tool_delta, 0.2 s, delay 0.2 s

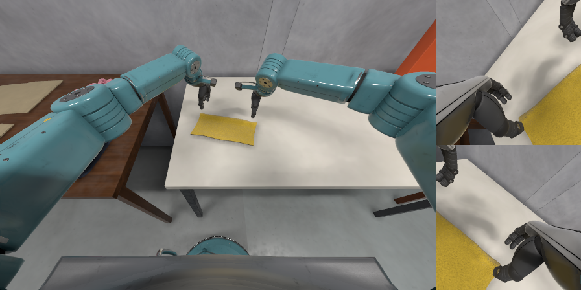R 152 414 476, -3 99 -12, 24 12 96, 53, tips 15 13 125, 21 81 126, 4 81 126. L -60 414 528, -3 99 -12, -24 -12 -96, 53, tips 15 -13 124, 21 -81 125, 4 -81 125. Base. Head 0 54. Camera 492, 0 81 58, 100 0 0

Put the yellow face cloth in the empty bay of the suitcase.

R501486477494500500504t500497500i500501500m500502500 L501515477506500500503t500502500i500499500m500499500 B500500500 E499500
